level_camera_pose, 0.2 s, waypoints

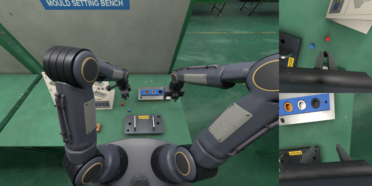R 199 580 358, 0 100 0, 100 0 0, 64. L -104 623 406, -1 100 0, -28 0 96, 11. Base. Head 0 54. Camera 731, 0 81 58, 100 0 0
R550645339500600500600500500064 L474656352499600500472500596011 B500500500 E500500

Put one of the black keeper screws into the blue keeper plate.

R550645340500600500600500500064 L488657362500600500463500593000 E499499
